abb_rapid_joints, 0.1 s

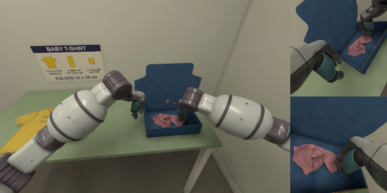R joints 85 53 -65 110 35 -83 75, 761 -269 840, 0 1 -100, 92 -38 0, 0, tips 19 52 152, 31 64 154, 6 64 155. L joints 81 27 -50 111 41 -88 32, 727 -12 931, -1 1 -100, -89 46 1, 28, tips 21 -34 153, 30 -82 155, 6 -82 154. Torso joints 412. Base. Head -5 35. Camera 233 -8 1380, 82 -7 -57, -9 -100 0
T_ROB_R: MoveAbsJ [85.1,52.7,-65.0,109.7,34.7,-83.3,75.4], vmax, fine, tool0;
T_ROB_R: g_MoveTo 0.0;
T_ROB_R: Set_thumb [19.2,51.7,152.5];
T_ROB_R: Set_index [30.7,64.5,154.4];
T_ROB_R: Set_middle [5.5,64.1,154.5];
T_ROB_L: MoveAbsJ [81.3,26.8,-49.8,110.9,40.9,-88.2,32.5], vmax, fine, tool0;
T_ROB_L: g_MoveTo 27.6;
T_ROB_L: Set_thumb [21.3,-33.8,153.3];
T_ROB_L: Set_index [29.6,-81.9,154.8];
T_ROB_L: Set_middle [6.2,-81.7,154.5];
Set_torso [411.5];
Set_base [0.0,0.0,0.0];
Set_head [-5.0,34.9];

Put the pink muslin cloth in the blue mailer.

T_ROB_R: MoveAbsJ [84.3,51.6,-65.1,108.9,33.2,-84.9,78.3], vmax, fine, tool0;
T_ROB_R: Set_thumb [20.8,54.0,152.1];
T_ROB_R: Set_index [31.2,63.8,154.1];
T_ROB_R: Set_middle [5.6,63.5,154.3];
T_ROB_L: g_MoveTo 28.1;
T_ROB_L: Set_thumb [21.2,-33.3,153.5];
T_ROB_L: Set_index [29.7,-82.2,154.5];
T_ROB_L: Set_middle [6.3,-81.6,154.5];
